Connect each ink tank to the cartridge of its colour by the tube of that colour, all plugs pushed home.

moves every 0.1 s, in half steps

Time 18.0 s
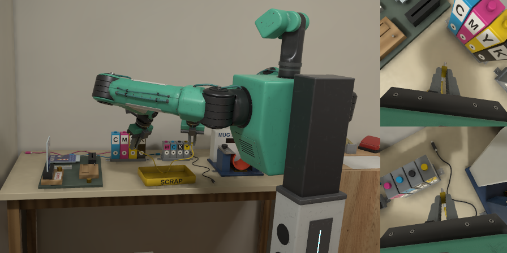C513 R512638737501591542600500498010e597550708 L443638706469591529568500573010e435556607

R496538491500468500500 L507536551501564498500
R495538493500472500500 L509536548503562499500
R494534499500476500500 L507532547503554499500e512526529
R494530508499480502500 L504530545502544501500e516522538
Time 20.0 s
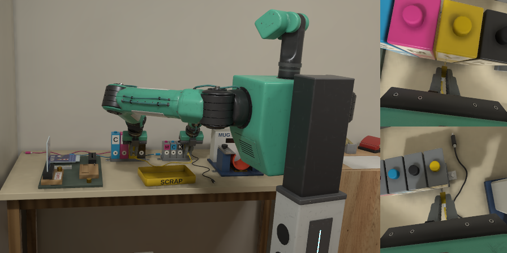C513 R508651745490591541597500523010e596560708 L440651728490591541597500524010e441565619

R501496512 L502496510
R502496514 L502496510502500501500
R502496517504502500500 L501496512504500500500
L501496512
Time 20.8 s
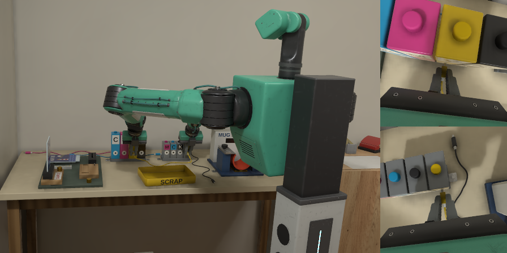C513 R507652745491591541597500523010e596561708 L440651729490591541597500524010e442566620

R503496524 L500496518
R503496529506502501500 L500496522506500501500
R503496533 L499494524
R503496538508502502500 L497494528
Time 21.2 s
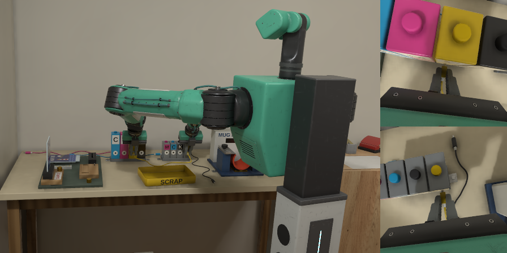C513 R507651746491591541597499523010e595562707 L440651729491591540597499524010e442567621

R502496539 L498494530
R503498538 L497494532510500503500
R503498538508502502500 L496494534
hold
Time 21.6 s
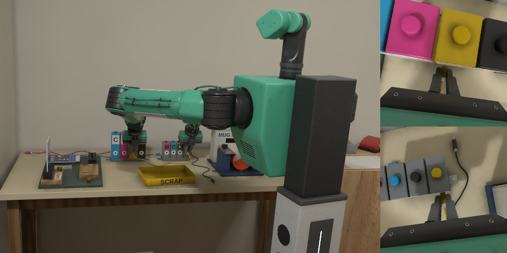C513 R507652747490591541597500523011e595563707 L440651730490591540597500524011e443568622

hold
hold
hold
R504496527506502501500 L500496518506502501500
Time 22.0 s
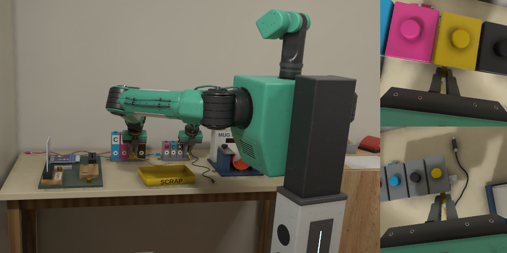C513 R507652747490591541597500523010e595563707 L440651731490591541597500524010e443568623

R505496516504500500500 L503496508502500501500
R503496506502500501500 L504498502500500500500
R504496497502500501500 L505498496500500500500
R505496496 L505498496
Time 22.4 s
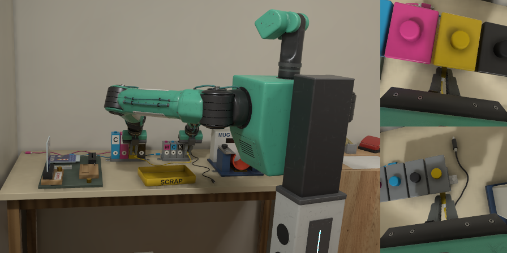C513 R507652747490591540597500523010e596562708 L440651731490591540597500524010e442567622

hold
R504496500 L505498498
R505496503 L506498501
hold
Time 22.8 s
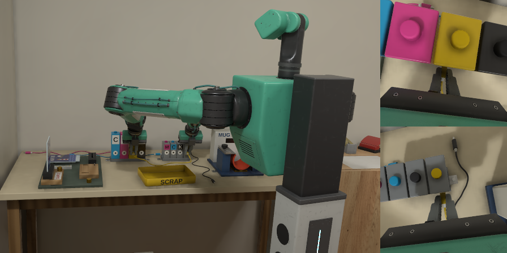C513 R507652747490591541597500523010e596561708 L440651731490591540597500524010e442567621

L504498500
hold
hold
R503496499500500500512 L504498497500500500512
hold
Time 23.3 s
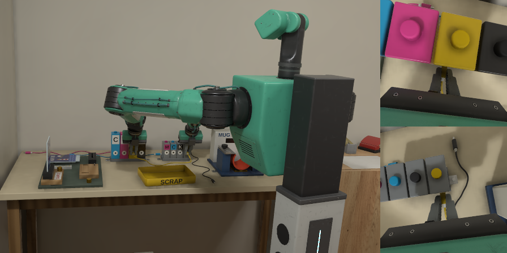C513 R507651747490591541597500523019e596561708 L440651730490591540597500524019e442567621

hold
hold
R503490495 L503488495
R506476488 L504474488
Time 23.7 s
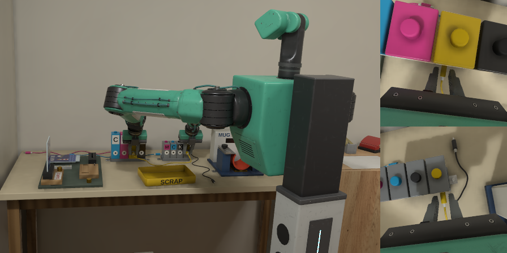C513 R507650747490591541597500523022e596561708 L440650730490591540597500524022e442567621

R513460480502508501500 L507450486e493474492
R521452473502524501500 L511426488e492462489
R529454470500540500500 L516410499e496460495
R535466471498554499500e494488495 L517412511500502500500e503466506
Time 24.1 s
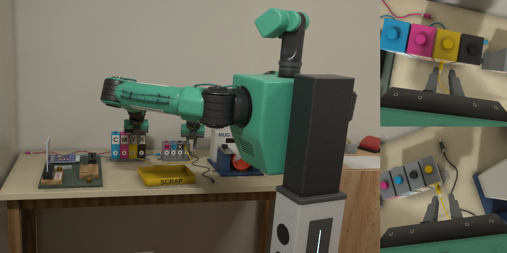C513 R511641741498591542600500503022e597553708 L442635729490591541597500524022e440559617

R537476472500562500500e483490489 L517414520e506468514
R540482471501564498500 L518418523e512472520
R540478467501564498503 L520422526e516470522
R543482459498564499500 L526436529
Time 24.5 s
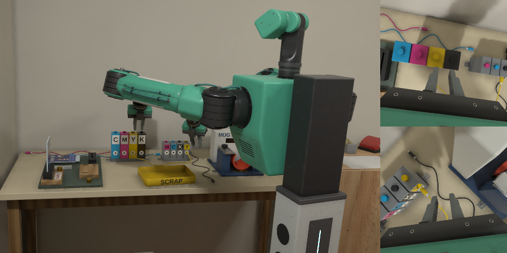C513 R519638735518591539591500458025e595550707 L445619734491591541597500523022e441552620

R546486454500564500500 L532452534500502500506
R550492447500564500503 L539472543
R550498438500564500505 L546488546500500500508
R550498434500564500500 L553496550
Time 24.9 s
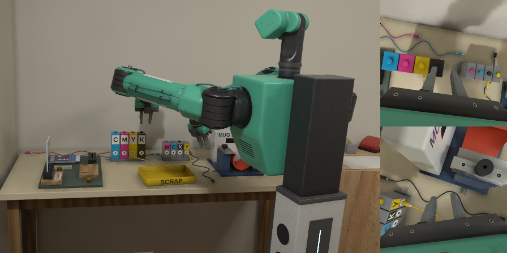C513 R529636723533591526562500422030e596549707 L453614743491591540597499522030e447550628

R545498431500564500500 L557498550e547502561
R540498431500564500500 L564498551502502501500
R533498432500564500500 L566496550
R527498431498564499500 L572498548
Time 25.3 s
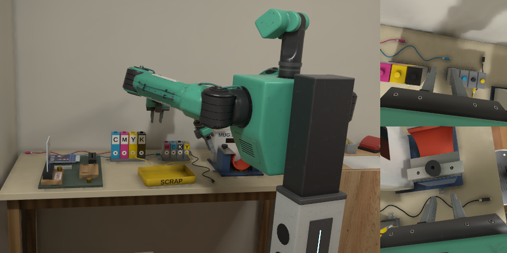C513 R536636709541591509520501402030e599549709 L466614754491591541598500522030e456550639

R520502436498564499500 L574498545
R515508445500564500500e507514504 L573502538e554506548
R508512450500564500500 L571506532
R503514454500564500500 L568506529
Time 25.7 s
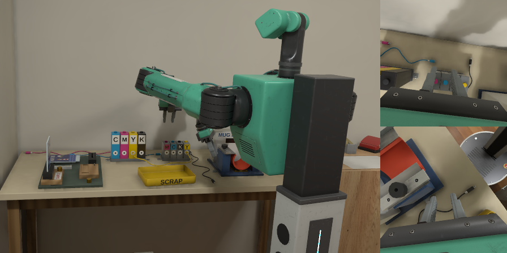C513 R538638698541591489474500403030e601551710 L481615763491591541598500522030e466551648

R499518459500564500500 L567510523500502500500
R497520462500564500500 L565510522
R496522464500564500500 L563510521
R496524464500564500500 L564510520e551512531
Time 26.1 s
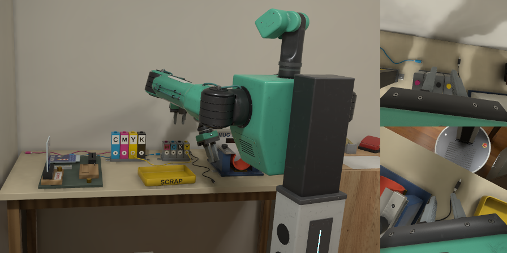C513 R537643690532591472434501425030e605556712 L494618768492591541598500521030e475554655

R495524466500564500500 L562512519e554508530
R494522468499562502500 L562510519
R493520469499556502500 L554510517
R493518474500550500500 L547510513500502500500
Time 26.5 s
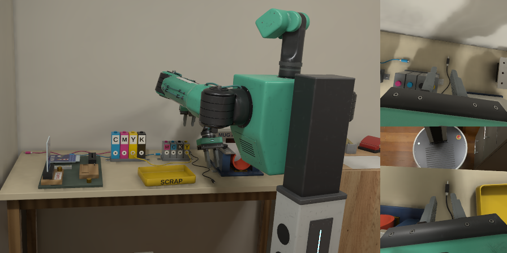C513 R536648684519591462410500456030e610560714 L504620772492591541598500521030e485555660

R494512481500538500500 L537506510
R496508487500528500500 L526502507
R498504490500516500500 L515500501
hold
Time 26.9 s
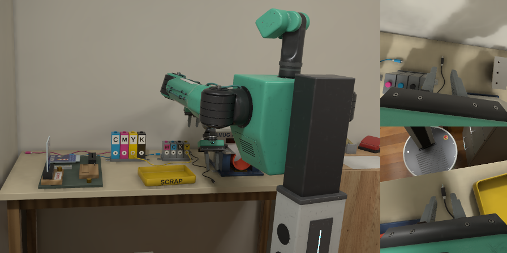C513 R535650681510590459403500477030e613561715 L510621774492591541598500520030e490557662

R499498497500502500500 L502498496
hold
hold
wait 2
L500498496
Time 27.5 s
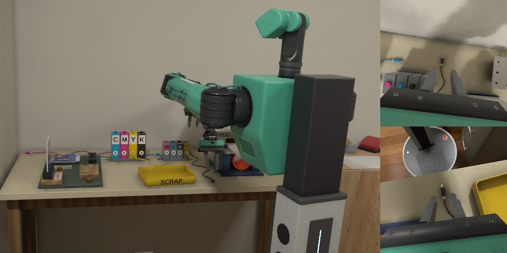C513 R535650681510590459403500477030e613561715 L510621774492591541598500520030e490557662

R499500497 L498498495
hold
hold
hold
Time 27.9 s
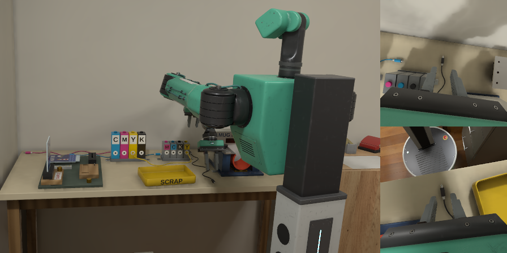C513 R535650681510590459403500477030e613561715 L510621774492591541598500520030e490557662

R504510493502500501497
R506524488
R507540486502500501495
R507546486500500500494e493524496
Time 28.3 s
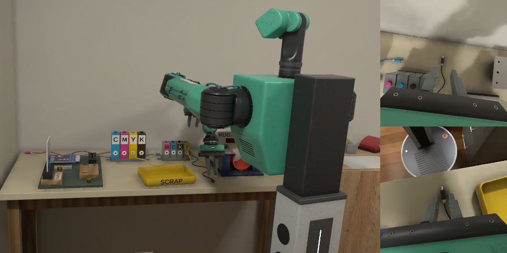C513 R536656679509591459403500477021e613563715 L510621774492591541598500520030e490557662

R506540489 L501498498
R504526493
R502514496
hold
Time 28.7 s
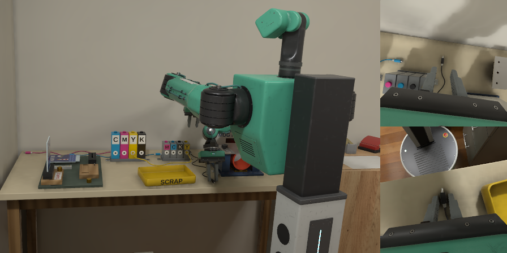C513 R536661678510591459403500477021e611566714 L510621774492591541598500520030e490557662

hold
hold
R501500498502500501479
hold
hold
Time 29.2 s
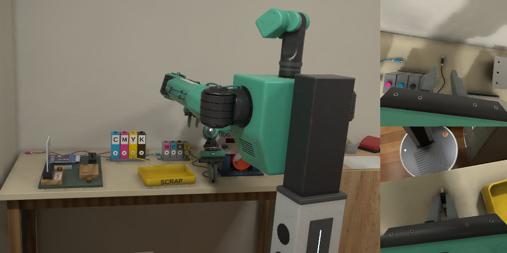C513 R537661678510591460403500477011e611566714 L510621774492591541598500520030e490557662

hold
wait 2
R503492481 L505498482
R506484463 L509500466
R509476435 L512506446
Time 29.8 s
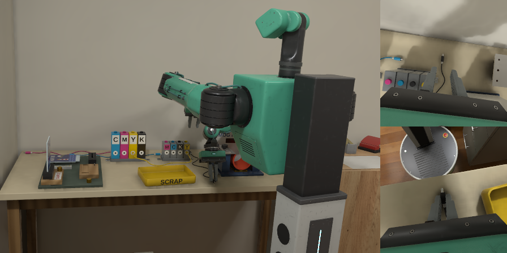C513 R537660675509591460403500477010e611565714 L511622771492591541598500520030e486556661

R513472414 L518512430e454480476
R517476403 L521524421
R518482399 L523534417500498500500
R518490396498500499500 L524544415
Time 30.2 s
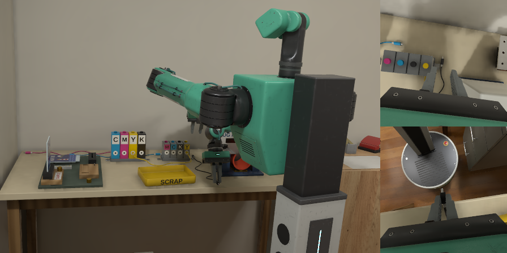C513 R539656659509591460403500477010e608561713 L515626758492591542598500520030e476552655

R517496398 L521552416e471504483
R516498400 L522560419
R516498407 L522562423
R515498420 L520560431
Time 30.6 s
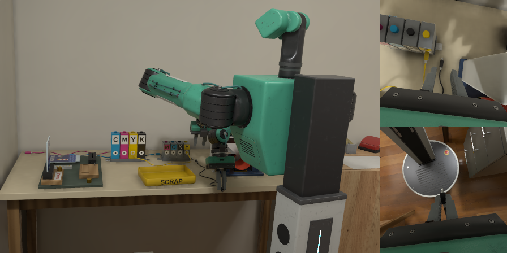C513 R543655635510591459403500477010e599560710 L520639739491590542598500521030e469553651

R512500434 L515552445
R510500451 L511540461
R509498466 L509528473e500508500
R505498482 L507512486e502500501
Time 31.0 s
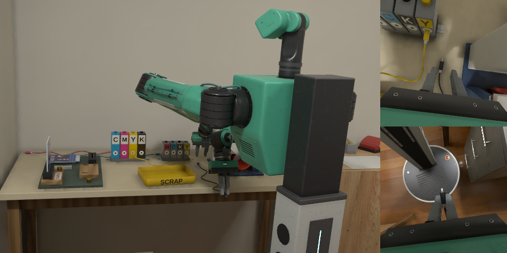C513 R545655624510591459403500477010e594559707 L522649730492591542598499521030e467557649

Re495498497 Le502500501
hold
hold
hold
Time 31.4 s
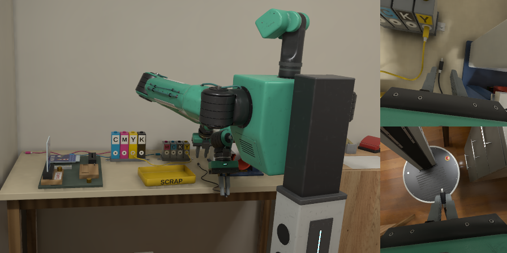C513 R545655624510591459403500477010e593559706 L522649730492591541598499521030e468557649

hold
hold
L502498501
hold
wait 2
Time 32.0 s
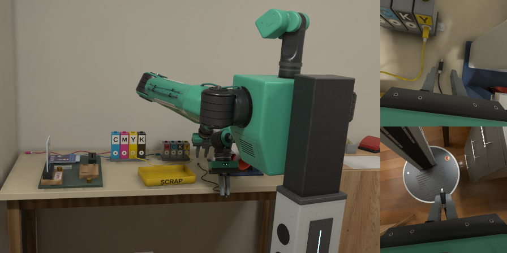C513 R545655624510591459403500477010e593559706 L522649730492591541598500521030e468557650

L498512504499500502497
L495526506
L491542509500502500495
L491546509502502501494
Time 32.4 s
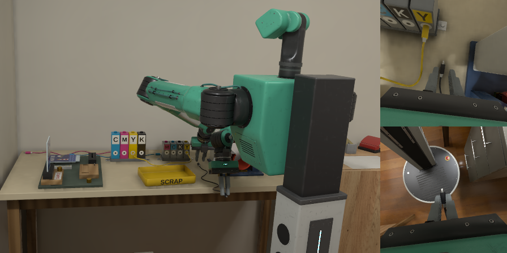C513 R545655624510591459403500477010e593559706 L520656732492591541598500520021e469561650

L496540507
L500528504
L502514501
hold
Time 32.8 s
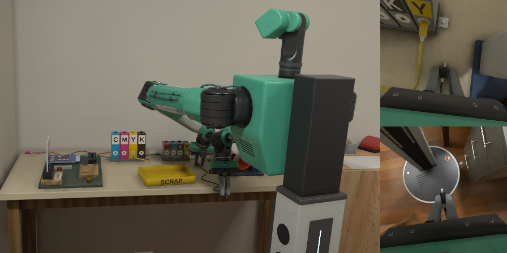C513 R545655624510591459403500477010e593559706 L520661733491590542598501520022e470565651

hold
L502502496
L503502495500500500479
hold
hold
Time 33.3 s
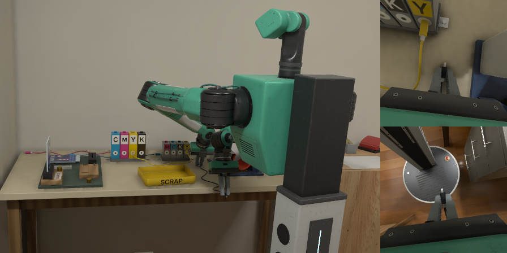C513 R545655624510591459403500477010e593559706 L520661733491590542598501520011e470565651

L505502496498500499500
hold
hold
L501498498500500500500
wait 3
L503498499500500500510
L503498499500500500506
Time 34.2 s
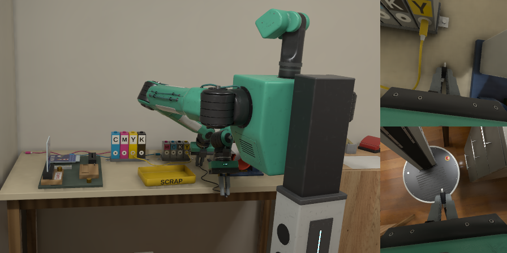C513 R545655624510591459403500477010e593559706 L520661733491590542598500520017e469565651

hold
hold
hold
L502500496
L502500492
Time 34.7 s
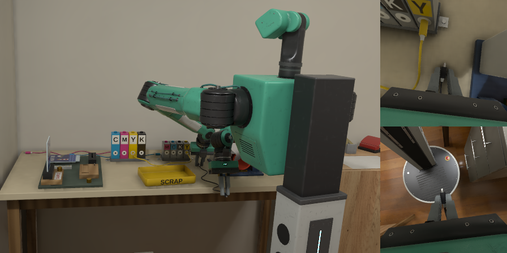C513 R545655624510591459403500477010e593559706 L520661733491590542598500520016e469565651

L502502492
hold
hold
L502502496498500499484
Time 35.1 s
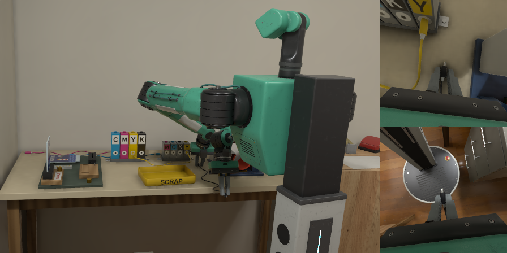C513 R545655624510591459403500477010e593559706 L520661732491590542598501520014e469565651

hold
hold
hold
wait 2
R503482499500498500500 L504484497
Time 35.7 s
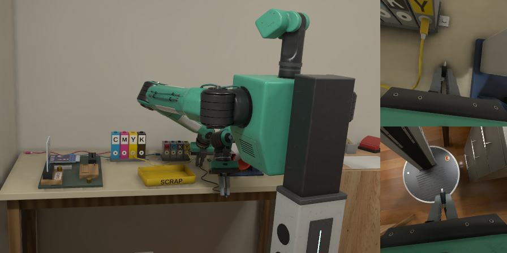C513 R545655624510591459403500477010e593559706 L520661732491590542598500520010e469565650

R503464499500492500500 L504464497
R504444500500478500500 L501430498e491458495
R506434501500462500500 L499412497
R507434513500448500500 L485406499
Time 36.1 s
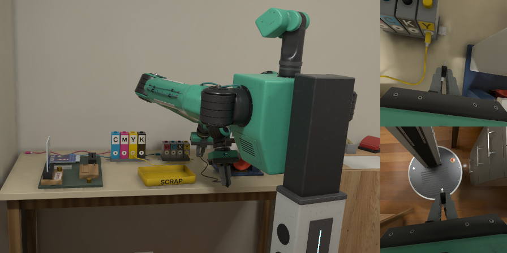C513 R545643624517591462409500458010e593553706 L520646732492591541598500520010e467558649

R509444531500438500500 L466422496
R509460556500436500500 L439444496500498500500e466466469
R510478577500436500500 L418470494e459478461
R510492593500436500500 L405488492e455494456
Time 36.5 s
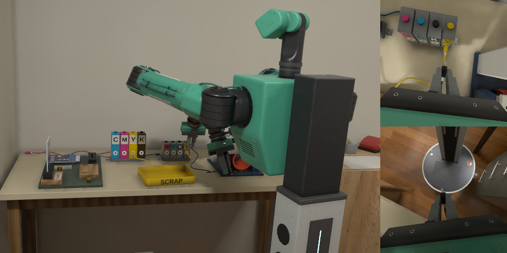C513 R547636638532591473437499422010e594550706 L506636731491591541598500521010e459550642

R506496602500436500500 L400494489e454502454
R499498607501434498500 L402498485e457502453
R490500610502434501500 L407498484500498500500
R483500611502434501500 L417498482
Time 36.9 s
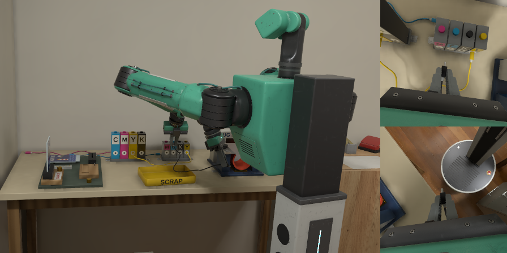C513 R546636660541591491479499402010e597549708 L485636728491591541598500521010e450550631

R478500612502436501500 L424498481
R472500611502436501500 L430498482
R465500610502436501500 L437498483501498503500e477502466
R458500607502436501500 L446500483e485500477
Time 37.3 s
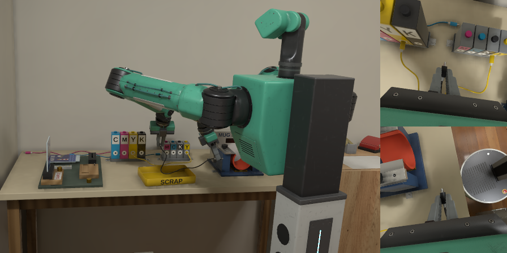C513 R539636684541591510525500403010e597548707 L471636724490590541598500522010e443551623

R454502602502436501500 L453500482e485504477
R450508593499436502500 L460504486e489510483
R445510584499436502500 L466508491e494506490
R446516578501434503500 L474514493
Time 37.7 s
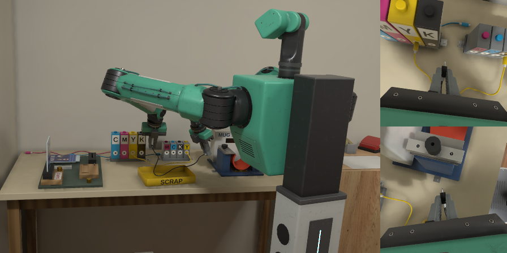C513 R528638703533591527565499424010e594548706 L462638722490591541598500522010e441551618

R446518574501434503500e484506492 L478514495500498500500
R445520566501434503500 L480516494
R444520561501434503500 L482518495
R445522559501434503500 L481518497
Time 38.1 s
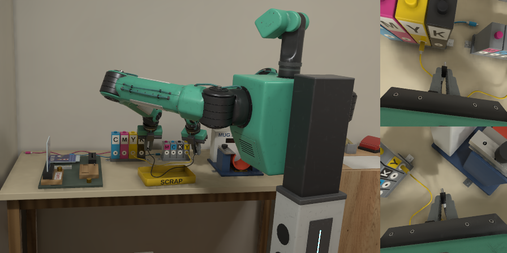C513 R517642717517591539593499462010e591550705 L457642721490591541597500523010e440553617

R445522559501434503500 L483518498
R445522555501434503500 L485518499
R446522553501436503500 L487518500500498500500
R453520552501446503500 L487516507
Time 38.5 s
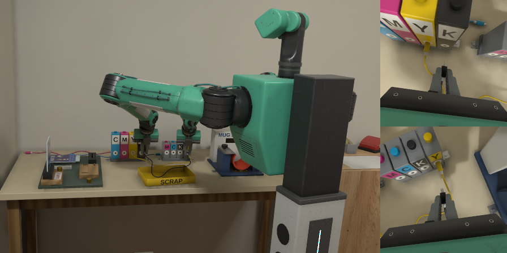C513 R506647730498591542600499507010e591555705 L454646721490591541597500524010e439556617

R461518550501458503500 L488518514
R474516538499474502500 L490514520
R485510528499488502500 L494508520
R493504514 L500502513
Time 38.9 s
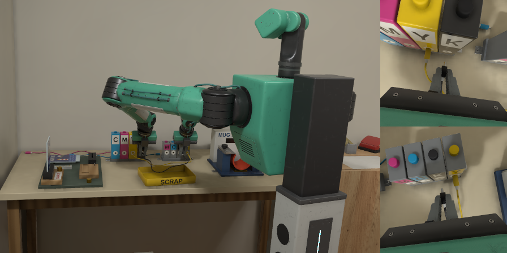C513 R501650738491591541597500523010e590560705 L451650725490591541597500524010e441559620

hold
R502498496
hold
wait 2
R504498500
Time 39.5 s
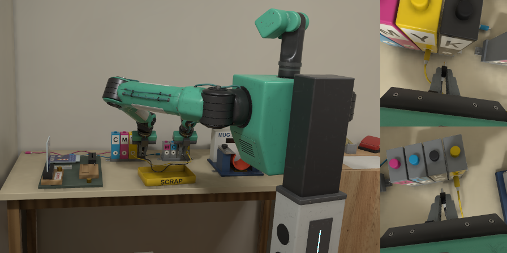C513 R500650738491591541597500523010e590561705 L451650726490591541597500524010e441559620

hold
hold
hold
R501502503 L503502504
R500506509 L503506508503500499500
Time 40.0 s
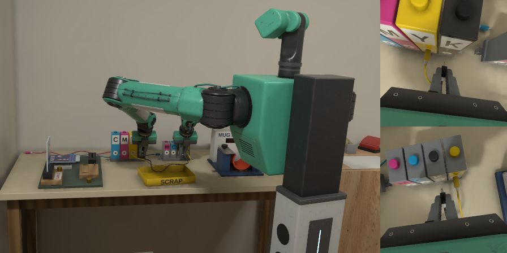C513 R501650738491591541597500523010e590561705 L451650726490591541597500524010e442560621

R498506512 L501506512
R500502513 L500500513
R499498511 L501498512
R501496512 L502496510
